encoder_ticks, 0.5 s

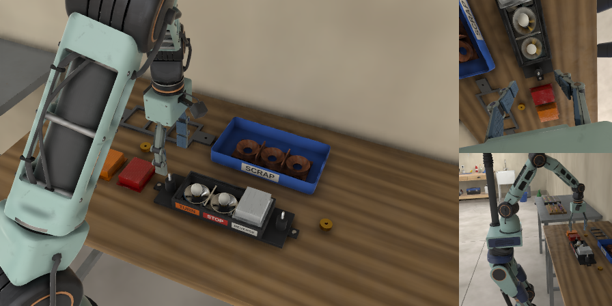R joints 24 30 37 109 -23 48 -65, 487 47 983, 0 1 -100, -100 1 0, 87. Torso joints 396. Base. Camera -139 -317 1660, 69 25 -68, 38 -93 4
2317,2387,2464,3288,1790,2599,1313,87,396,0,0,2048

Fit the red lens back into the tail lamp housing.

2152,2463,2437,3249,1744,2569,1473,87,397,0,0,2048
